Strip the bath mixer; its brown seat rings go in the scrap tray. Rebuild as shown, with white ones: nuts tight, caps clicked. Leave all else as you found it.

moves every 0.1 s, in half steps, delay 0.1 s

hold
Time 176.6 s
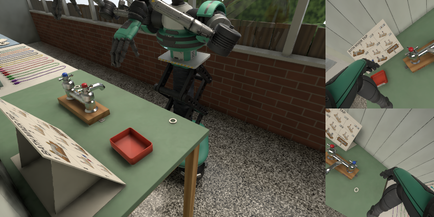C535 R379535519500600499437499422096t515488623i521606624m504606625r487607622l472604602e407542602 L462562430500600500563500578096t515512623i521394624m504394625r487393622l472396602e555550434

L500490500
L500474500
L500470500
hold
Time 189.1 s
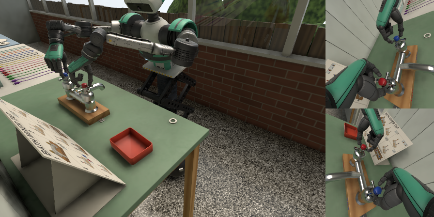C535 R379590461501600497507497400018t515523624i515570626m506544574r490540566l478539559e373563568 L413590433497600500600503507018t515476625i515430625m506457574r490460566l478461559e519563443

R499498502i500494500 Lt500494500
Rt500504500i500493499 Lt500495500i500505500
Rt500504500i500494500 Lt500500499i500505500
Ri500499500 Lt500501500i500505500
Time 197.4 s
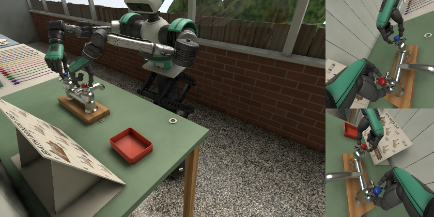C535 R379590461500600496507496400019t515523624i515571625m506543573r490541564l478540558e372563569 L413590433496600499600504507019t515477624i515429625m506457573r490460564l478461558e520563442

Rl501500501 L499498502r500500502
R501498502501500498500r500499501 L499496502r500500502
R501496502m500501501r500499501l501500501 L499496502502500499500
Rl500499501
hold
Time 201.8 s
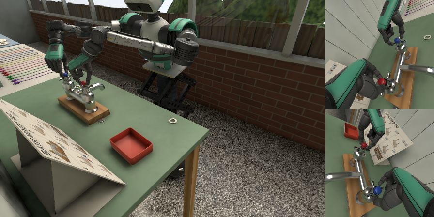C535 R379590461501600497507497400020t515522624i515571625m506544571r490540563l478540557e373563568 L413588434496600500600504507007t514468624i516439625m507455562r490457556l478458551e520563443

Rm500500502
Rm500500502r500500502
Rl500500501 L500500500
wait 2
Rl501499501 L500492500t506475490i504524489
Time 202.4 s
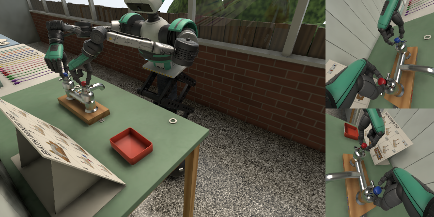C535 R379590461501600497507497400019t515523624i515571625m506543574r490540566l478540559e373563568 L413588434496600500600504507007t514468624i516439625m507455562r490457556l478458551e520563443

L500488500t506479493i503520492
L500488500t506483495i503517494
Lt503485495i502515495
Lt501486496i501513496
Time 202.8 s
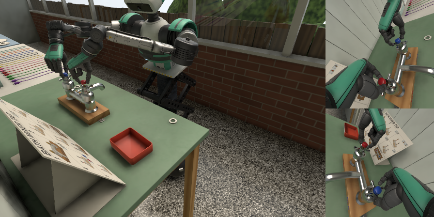C535 R379590461501600497507497400019t515523624i515571625m506543574r490540566l479539560e373563568 L413586434496600500600504507008t518470624i516439625m507455562r490457556l478458551e519562443

Lt500487496i501512496
Rt500502500i500497500 Lt500489497i502511496
Rt500504500i500495500
R502498501i500495500 Lt501490497i502510497
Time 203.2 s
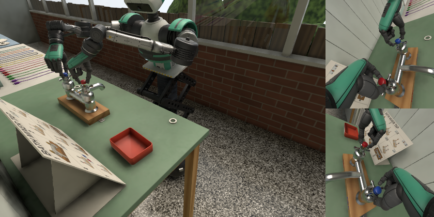C535 R379590461501600497507497400017t515524624i515569626m506543574r490540566l479539560e373563568 L413586434496600500600504507008t517470624i515439625m507455562r490457556l478458551e519562443

Rt500503500i500495500
R500498500t500503500i500495500 Lt500490497
R500498500t500503500i500495500
Rt500503500i501494500 Li501510497
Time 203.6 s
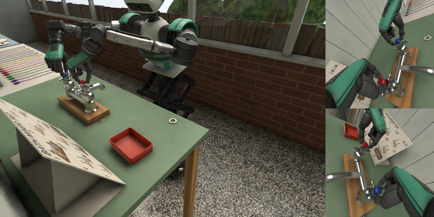C535 R379590461501600497507497400011t515528624i515563626m506544574r490540566l479539560e373563568 L413586434496600500600504507008t516470624i516438625m507455562r490457556l478458551e519562443

Rt500505499i501493498r500500499 Lt501491498
Rt502517495i503481493m500500498r500500497l500500498
Rt503529489i505471486m500500497
Rt503532486i506469484m500500497r500500497l501500497
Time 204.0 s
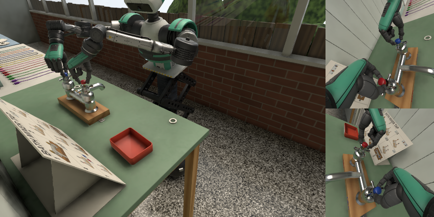C535 R379590461501600497507497400008t515529624i516561625m506544573r490540565l479539559e373563568 L413586434496600500600504507009t516470624i516439625m507455562r490457556l478458551e519562443

Rt503532486i506468484m500500497r500500497
Rt503529489i505471487m500500497r500500497l501501497
Rt503524492i504476490m500500497r500500497
Rt502522492i503478490m500500497r500500497l500500498
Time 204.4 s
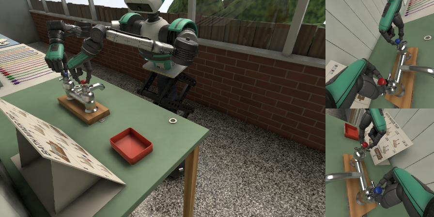C535 R380590461501600497507497400006t515530624i516560625m507544569r490540561l479540555e373563568 L413586434496600500600504507009t516470624i516439625m507455562r490457556l478458551e519562443

Rt502518494i503482493m500500497r500501497l500500498
Rt502521493i504479492m500500497l500500498
Rt503524491i505476489m500500497r500501498l500501498
Rt501517495i502482494m500500497r500501498l500501498
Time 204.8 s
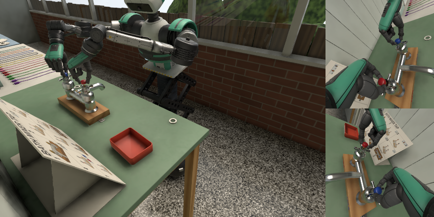C535 R380590461501600497507497400007t515530624i517560626m507544565r490541558l479540553e373563568 L413586434496600500600504507009t516470624i516439625m507455562r490457556l478458551e519562443

Rt501516495i502483494m500501498
Rt502520493i504480492r499501499l500501499
Rt502515496i503485495m500501499r499501499
R498496501r499502499
R500494500
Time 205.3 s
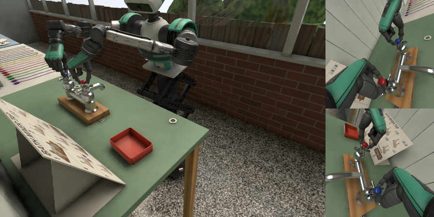C535 R380590461501600497507497400008t516530624i517560626m507545563r490542556l478541551e373563568 L413586434496600500600504507009t516470624i516439625m507455562r490457556l478458551e519562443

Ri501485494
Rt501518494i502481493
Rt502522492i503478491
Rt502525490i504476489 Lt500490497
Rt503528489i505473488
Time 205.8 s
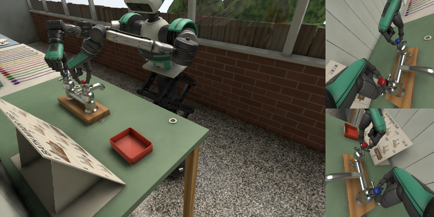C535 R380589461501600497507497400007t516530624i517560625m507545562r490543556l478542551e373563568 L413586434496600500600504507009t516470624i516439625m507455562r490457556l478458551e519562443

Rt503531487i505470485
Rt504532486i505469484
R499494502
Rt502525491i504476490
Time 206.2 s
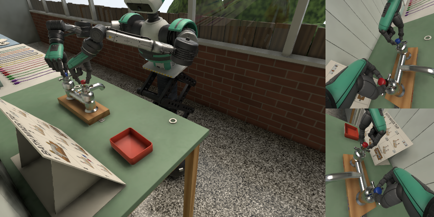C535 R380589461501600497507497400007t516531624i516559625m507545562r490543556l478542551e373563568 L413586434496600500600504507008t515470624i516438625m507455562r490457556l478458551e519562443

R498496501t500508498i501492498
R498498501t500499500i499500500
Rt500499500i499501500
Rt500499499i500501499
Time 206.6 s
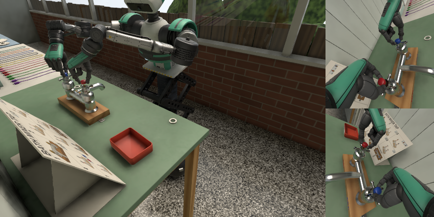C535 R379589461501600496507496400010t516528624i515562626m507545562r490543556l478542551e373563568 L413586434496600500600504507008t515470624i516438625m507455562r490457556l478458551e519562443

Rt500498499i500501499
R501500502t500495500i500506500m500500502r500499501l500499501
Rt499493501i499509500r500499502
Rt499496501i499507500m500499507r500498506l501498505
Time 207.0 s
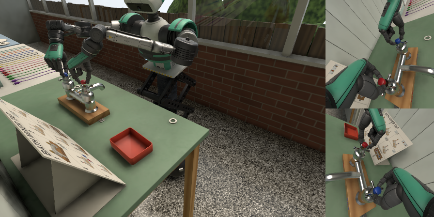C535 R379589461501600497507497400018t516524624i516568626m507545564r490542557l478541551e373563568 L413586434496600500600504507008t515470624i516438625m507455562r490457556l478458551e519562443

Rt499500500i499503500r500499504l501499504
Rm499500506
Rm500500502r501498503l501499503
Rm500500502r501498503
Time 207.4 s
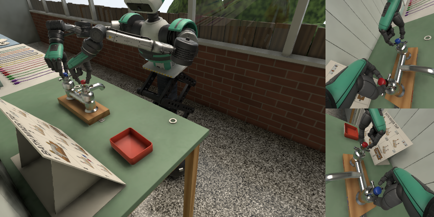C535 R379589461501600497507497400019t515523624i515571626m506544570r490540561l479539556e373563568 L413586434496600500600504507008t515470624i516438625m507455562r490457556l478458551e519562443

Rm500500502r500499503
Ri500498500m500499504r500501503l500500502
R500500500t500504500i500494500
R498500501i500494500r500501502
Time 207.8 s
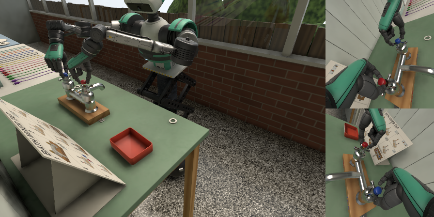C535 R379589461501600497507497400017t515524624i515569626m507543574r490540565l479539559e373563568 L413586434496600500600504507008t515470624i516438625m507455562r490457556l478458551e519562443

Rt500504500i500493500
Rt500504500i501494500
R500498500t500504500i501493500
Rt500499500i500498499
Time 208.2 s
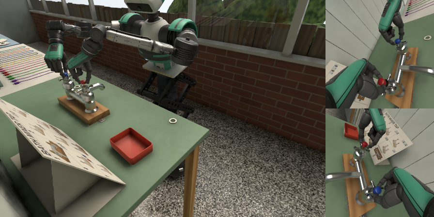C535 R379589461501600497507497400010t515528625i515562626m507543574r490540566l479539559e373563568 L413586434496600500600504507008t515470624i516438625m507455562r490457556l478458551e519562443

Rt501512497i502486495m500500498r500500498l500501499
Rt503525491i505475489m500500497r500500497l501501498
Rt504533486i507468484m500500497l501500497
Ri506470485m500500497r500500497l501500497
Rt503528489i505472487m500500497r500500497
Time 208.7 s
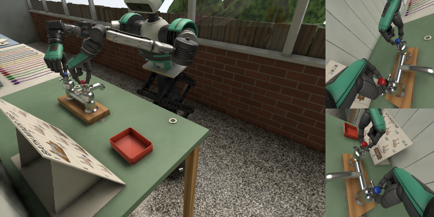C535 R379590461501600497507497400006t515531624i516560625m507543572r490540563l479539557e373564568 L412586434496600500600504507008t515470624i516438625m507455562r490457556l478458551e519562443

Rt504529488i506470486m500500497l500500498
Rt504531487i506469485m500500497r500500497l500500498
Rm500500497l500500498
Rm500500497r499500497l500501498 Lt502490498
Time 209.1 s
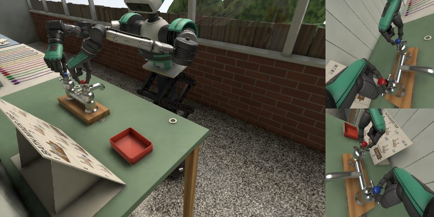C535 R379590461501600497507497400006t514531624i516560625m507544568r491540560l479539554e373564568 L413586434496600500600504507008t515470624i516438625m507455562r490457556l478458551e519562443

hold
Rt505531487m500500497r500501498l500501498
hold
hold
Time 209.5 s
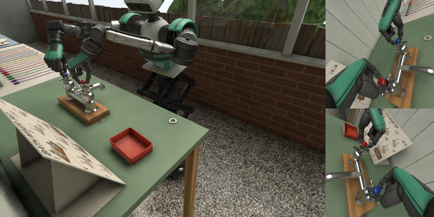C535 R379590461501600497507497400006t514531624i516560625m507544564r490541557l479540552e373564568 L413586434496600500600504507008t515470624i516438625m507455562r490457556l478458551e519562443

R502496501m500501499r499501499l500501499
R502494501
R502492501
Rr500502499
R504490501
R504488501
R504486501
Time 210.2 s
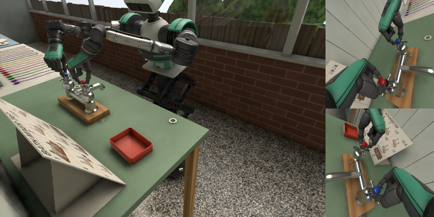C535 R379589461501600497507497400006t514531624i516560625m507545563r490543556l478542551e373563568 L412587433496600500600504507008t515470624i516438625m507455562r490457556l478458551e519562443

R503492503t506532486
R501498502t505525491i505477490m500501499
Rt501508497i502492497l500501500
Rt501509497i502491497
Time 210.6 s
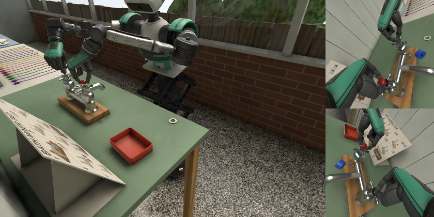C535 R379588462501600497507497400000t516540621i517549622m507545562r490543556l478542550e373563568 L413586434496600500600504507008t515470624i516438625m507455562r490457556l478458551e519562443

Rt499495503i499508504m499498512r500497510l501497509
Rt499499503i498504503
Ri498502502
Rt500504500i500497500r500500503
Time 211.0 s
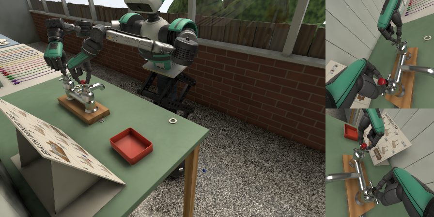C535 R379588462501600497507497400000t515537624i516554626m506543573r490540564l479539558e373563568 L413586434496600500600504507008t515470624i516438625m507455562r490457556l478458551e519562443

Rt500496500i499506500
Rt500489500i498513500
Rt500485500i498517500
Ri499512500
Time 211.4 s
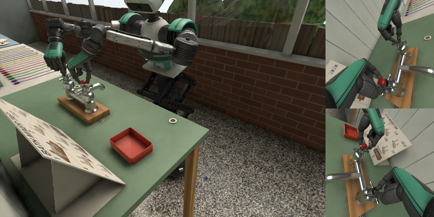C535 R379588462501600497507497400005t515532624i515561625m506544574r490540566l479539559e373563568 L413586434496600500600504507008t515470624i516438625m507455562r490457556l478458551e519562443

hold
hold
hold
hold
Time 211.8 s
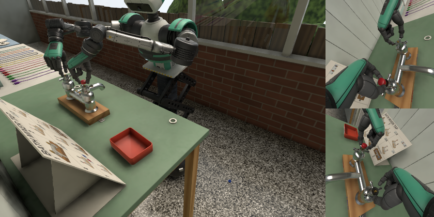C535 R379588462501600497507497400018t515524624i515570625m506544574r490540566l479539559e373563568 L413586434496600500600504507008t515470624i516438625m507455562r490457556l478458551e519562443

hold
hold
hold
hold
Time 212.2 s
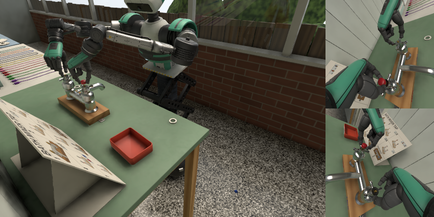C535 R379588462501600497507497400018t515524624i515570625m506544574r490540566l479539559e373563568 L413586434496600500600504507008t515470624i516438625m507455562r490457556l478458551e519562443

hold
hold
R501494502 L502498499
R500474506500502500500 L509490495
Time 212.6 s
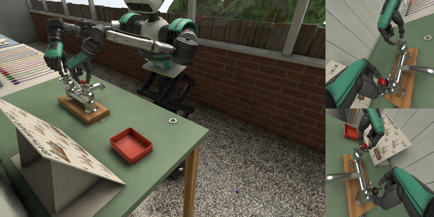C535 R379588462501600497507497400018t515524624i515570625m506544574r490540566l479539559e373563568 L413586434496600500600504507008t515470624i516438625m507455562r490457556l478458551e519562443

R496450516 L522482490
R488434541500506500500 L550490478
R481432567502508499500 L574508467
R476436586502510499500 L587530461i501509498
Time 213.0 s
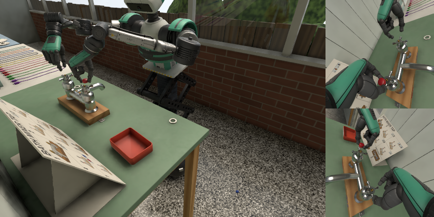C535 R377578467501600497504497400018t515524624i515570625m506544574r490540566l479539559e372559573 L419585430496600500600504507008t515470624i516438625m507455562r490457556l478458551e527563442

R474444592502508501500 L587544461
R471450597502508501500e496486576 L581562463e577522508
R470454600502508499500e500486575 L573572465
R470458602504510499500 L562582470
